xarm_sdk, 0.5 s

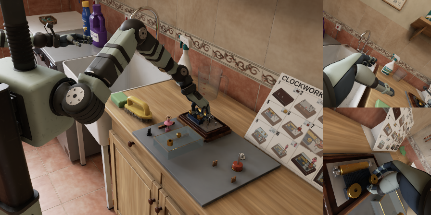R 525 -407 73, 0 -1 -100, -1 -100 1, 31, tips 12 18 104, 20 61 105, 6 61 105, -8 34 55. L 533 202 271, 19 -97 -15, -98 -19 0, 81, tips 13 10 103, 18 -89 104, 3 -89 105, -11 -90 102. Base. Camera -514 -808 761, 75 42 -51, 50 -86 3
right.set_servo_cartesian([524.9, -406.9, 73.0, 179.6, 0.0, -0.7])
right.set_gripper_position(323)
right.move_thumb(12.4, 17.7, 104.5)
right.move_index(20.0, 60.9, 105.2)
right.move_middle(5.5, 61.1, 105.2)
right.move_ring(-8.1, 33.8, 55.1)
left.set_servo_cartesian([533.1, 202.4, 271.0, 178.6, -81.6, -77.6])
left.set_gripper_position(850)
left.move_thumb(12.6, 10.3, 103.3)
left.move_index(17.8, -89.0, 104.3)
left.move_middle(3.3, -89.5, 105.3)
left.move_ring(-10.6, -90.1, 102.1)
base.move(0.0, 0.0, 0.0)

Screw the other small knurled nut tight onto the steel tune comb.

right.set_servo_cartesian([525.4, -407.2, 72.7, 179.8, 0.1, 58.5])
right.set_gripper_position(327)
right.move_thumb(12.6, 17.8, 104.5)
right.move_index(20.0, 60.8, 105.2)
right.move_middle(5.5, 61.4, 105.7)
right.move_ring(-8.3, 34.2, 54.7)
left.set_servo_cartesian([534.3, 202.3, 270.5, 177.8, -81.4, -76.8])
base.move(0.1, -0.1, 0.0)
